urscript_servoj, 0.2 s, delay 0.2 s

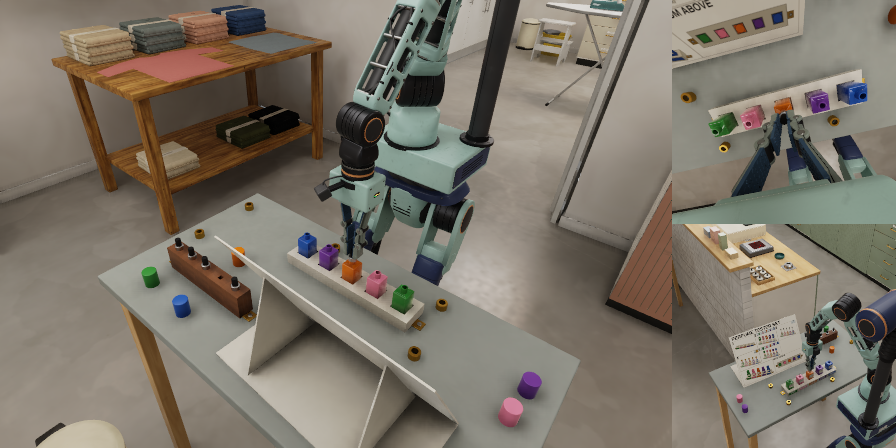R joints -44 27 -33 126 27 34 -9, 400 101 115, 0 0 -100, 1 -100 0, 11. Torso joints 405. Base. Camera 994 540 701, -63 -52 -58, -65 76 2
servoj([-0.7723, 0.4706, -0.5821, 2.1926, 0.4635, 0.5966, -0.1647])
rq_move(234)
set_torso([0.405])
set_base([0.000, 0.000, 0.0000])

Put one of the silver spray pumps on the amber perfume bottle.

servoj([-0.7522, 0.4948, -0.5604, 2.1922, 0.4882, 0.5756, -0.1778])
rq_move(255)
